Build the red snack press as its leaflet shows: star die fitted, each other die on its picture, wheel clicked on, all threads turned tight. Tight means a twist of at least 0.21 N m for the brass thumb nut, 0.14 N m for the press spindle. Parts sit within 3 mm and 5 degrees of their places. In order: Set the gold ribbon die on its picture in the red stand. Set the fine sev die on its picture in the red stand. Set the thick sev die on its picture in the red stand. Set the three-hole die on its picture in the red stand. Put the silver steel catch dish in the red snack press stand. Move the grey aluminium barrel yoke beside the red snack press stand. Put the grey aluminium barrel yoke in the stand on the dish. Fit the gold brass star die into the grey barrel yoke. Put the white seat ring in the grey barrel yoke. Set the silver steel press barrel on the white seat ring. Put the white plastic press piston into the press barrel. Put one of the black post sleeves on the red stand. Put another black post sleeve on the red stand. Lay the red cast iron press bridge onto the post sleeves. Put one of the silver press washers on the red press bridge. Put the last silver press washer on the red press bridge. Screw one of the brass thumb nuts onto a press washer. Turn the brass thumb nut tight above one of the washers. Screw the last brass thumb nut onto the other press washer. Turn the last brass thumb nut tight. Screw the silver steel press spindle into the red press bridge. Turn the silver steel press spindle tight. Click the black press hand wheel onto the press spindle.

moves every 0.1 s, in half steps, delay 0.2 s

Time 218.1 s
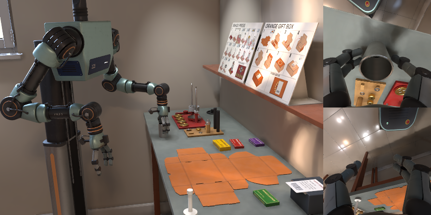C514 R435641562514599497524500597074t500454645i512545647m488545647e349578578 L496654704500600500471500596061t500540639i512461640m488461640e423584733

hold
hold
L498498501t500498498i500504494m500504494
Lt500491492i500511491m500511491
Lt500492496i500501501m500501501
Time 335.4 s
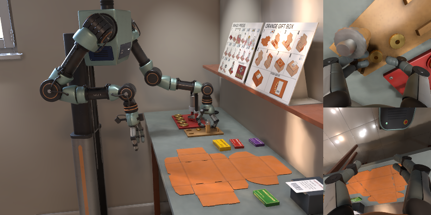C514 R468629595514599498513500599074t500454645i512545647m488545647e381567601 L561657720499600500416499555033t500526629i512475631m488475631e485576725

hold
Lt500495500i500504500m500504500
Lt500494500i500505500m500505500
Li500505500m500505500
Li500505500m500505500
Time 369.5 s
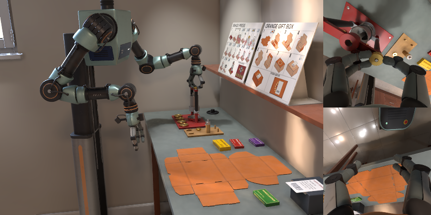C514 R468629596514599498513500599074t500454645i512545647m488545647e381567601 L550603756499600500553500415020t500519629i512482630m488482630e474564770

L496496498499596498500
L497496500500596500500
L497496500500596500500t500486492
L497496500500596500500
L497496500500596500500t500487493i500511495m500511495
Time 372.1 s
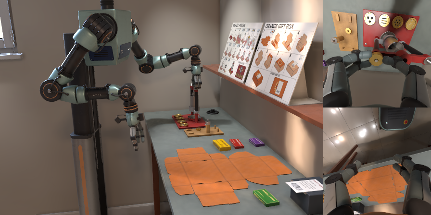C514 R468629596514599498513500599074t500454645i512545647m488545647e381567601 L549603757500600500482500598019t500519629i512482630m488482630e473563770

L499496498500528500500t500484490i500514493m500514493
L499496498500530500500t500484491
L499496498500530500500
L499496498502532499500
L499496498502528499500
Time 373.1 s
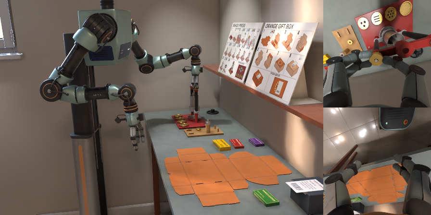C514 R468629596514599498513500599074t500454645i512545647m488545647e381567601 L549603757500600500523500597019t500519629i512482630m488482630e474563770

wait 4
Lt500486492i500512494m500512494
Lt500493497i500506498m500506498
Lt500501500i500500501m500500501
Lt500502500i500499500m500498500
Lt500502499i500497499m500497499
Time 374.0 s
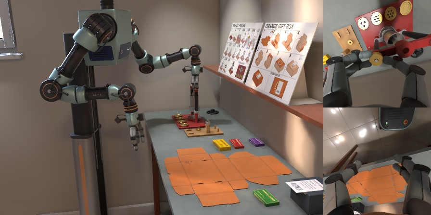C514 R468629596514599498513500599074t500454645i512545647m488545647e381567601 L550603757500600500523500597021t500520630i512481631m488482631e474563770

Lt500503499i500497499m500496499
Lt500503500i500496500m500496500
hold
hold
hold
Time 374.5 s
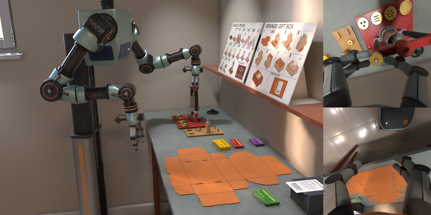C514 R468629596514599498513500599074t500454645i512545647m488545647e381567601 L550603757500600500523500597031t500524629i512476631m488477630e474563770

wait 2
L504474495499502498500t500501500i500499500m500499500
L511454488499504496500
L524472471498508494500t500501500m500499500
L536506453497512492500
L531538439499512496500
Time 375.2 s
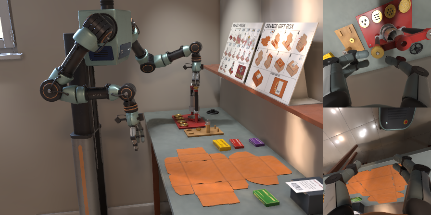C514 R468629596514599498513500599074t500454645i512545647m488545647e381567601 L553598754503600499526500596032t500525629i512476631m488476630e477563768

L519558433502508499500
L505572433500504500500
L490578436501500502500
L480580440501496502500
L476580444501494502500
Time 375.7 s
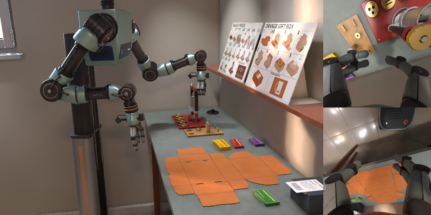C514 R469630595514599498513500599074t500454645i512545647m488545647e381567601 L557615737503600499532500595033t500525629i512475631m488476630e478575747

L473584448501492502500
L475582449501492502500
L475584449501492502500
L476584456501492502500
L484568470
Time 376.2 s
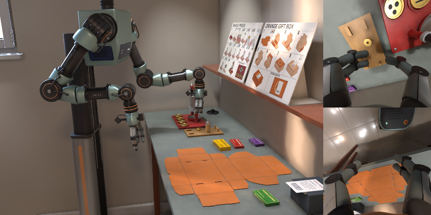C514 R468629596514599498513500599074t500454645i512545647m488545647e381567601 L551638722501600500526500597033t500525629i512475631m488475630e471581731

L489550481500496500500
L494526492
L498510497
L497502500
hold
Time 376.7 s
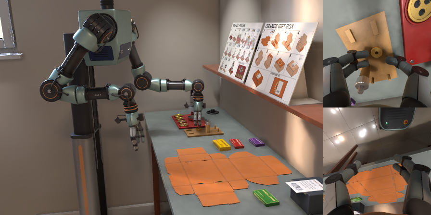C514 R468629596514599498513500599074t500454645i512545647m488545647e381567601 L548650717500600500523500597033t500525629i512475631m488475631e470582726

hold
hold
L498514501
L498528501
L500532500
L500528500
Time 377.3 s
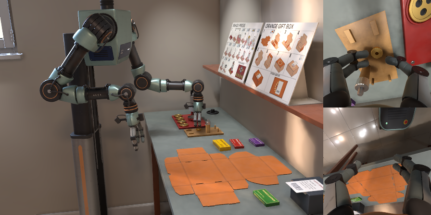C514 R468629595514599498513500599074t500454645i512545647m488545647e381567601 L548653718500600500523500597033t500525629i512475631m488475631e470582725

L498516501
hold
hold
Lt500495500i500504500m500504500
Li500505500m500505500
Lt500495500i500505500m500505500
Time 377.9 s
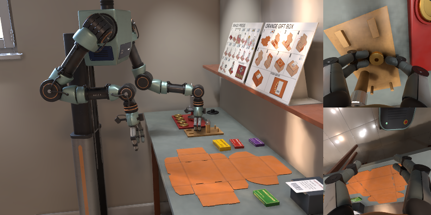C514 R468629595514599498513500599074t500454645i512545647m488545647e381567601 L548658718500600500523500597032t500525629i512475631m488476630e471582725

Li500505500m500505500
Lt500503500i500505500m500502500
Lt500501499i500501499m500501499
Lt500496497i500503498m500503498
Lt500491496i500504497m500506497
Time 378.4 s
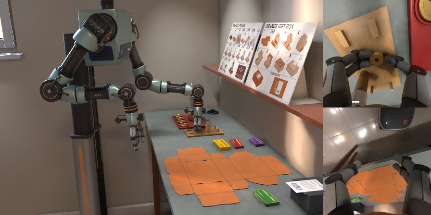C514 R468629595514599498513500599074t500454645i512545647m488545647e381567601 L548658718500600500523500597024t500523630i512482631m488481631e471582725

Lt500494497i500503498m500504498
Lt500494498i500505498m500506498
hold
Li500506498m500507498
Lt500494498
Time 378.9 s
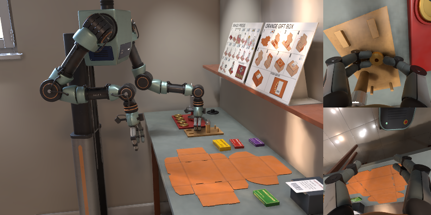C514 R468629596514599498513500599074t500454645i512545647m488545647e381567601 L548658718500600500523500597021t500520628i512482630m488481630e471582725

Lt500493498m500507497
Li500506497
L498494501t500493497i500507497m500508496
L497468502500498500500
L493438507500492500500t500492497
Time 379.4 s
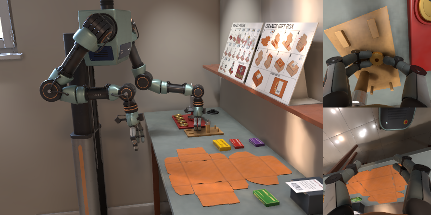C514 R468629596514599498513500599074t500454645i512545647m488545647e381567601 L548657718500600500523500597021t500520629i512482631m488482631e471582725

L485414520500474497500
L475406537500454497500t500491496i500508496m500509496
L471404549499440496500
L470410555499432496500
L471414557499428496500
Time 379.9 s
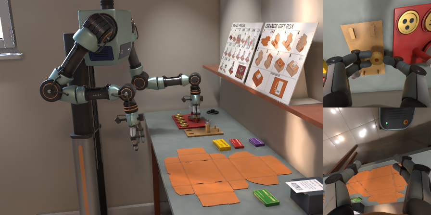C514 R468630595514599498513500599074t500454645i512545647m488545647e381567601 L544635725503600501491500600021t500520629i512482631m488482631e464583735

L471414557498426497500
L470414558497426495500
L472420558497428495500
L476426556495430496500
L480432555495432496500
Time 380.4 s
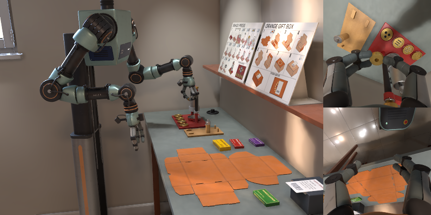C514 R468629596514599498513500599074t500454645i512545647m488545647e381567601 L537613741507600502430503571021t500520629i512482631m488482631e459573762

L488440557493434497500
L497450558493436500500
L505456563494434502500
L514466569494430502500
L521474576493428505500
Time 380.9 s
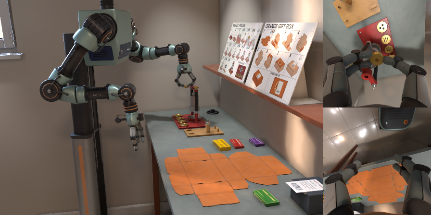C514 R468629596514599498513500599074t500454645i512545647m488545647e381567601 L534598757507600502402507516021t500520629i512482631m488482631e460541792

L526480579493428505500
L530490582496428505500
L532502580496432505500
L529510565498444504500
L520512547500460503500
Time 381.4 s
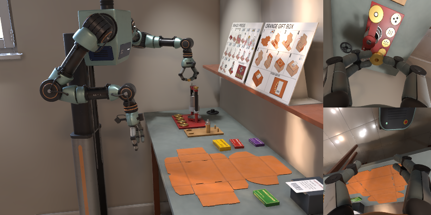C514 R468629596514599498513500599074t500454645i512545647m488545647e381567601 L542594779502600500413501451021t500520629i512482631m488482631e463531796

L512512528501478502500
L504506512503490500500
L498500501
L497496500502498499500
hold
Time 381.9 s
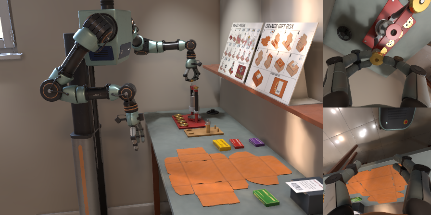C514 R469629596514599498513500599074t500454645i512545647m488545647e381567601 L545597787500600500425500433021t500520629i512482631m488482631e466538792

L499498498
hold
Lt500492497m500510495
hold
hold
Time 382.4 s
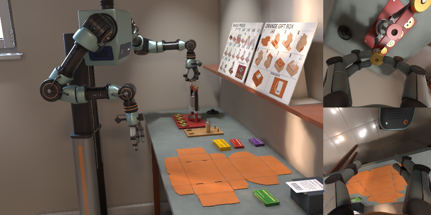C514 R468629596514599498513500599074t500454645i512545647m488545647e381567601 L545597787500600500426500433021t500520629i512482631m488482631e466538792

hold
L498496497
L497496495
hold
hold
hold
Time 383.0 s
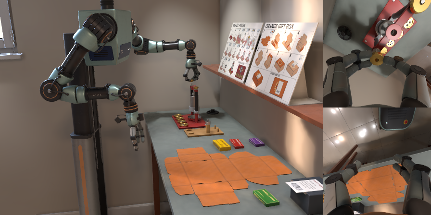C514 R468629596514599498513500599074t500454645i512545647m488545647e381567601 L545597787500600500426500433021t500520629i512482631m488482631e466538792

L499498498
L500500500
L501502502
L500502500
L496504498
L496506498
L498506497
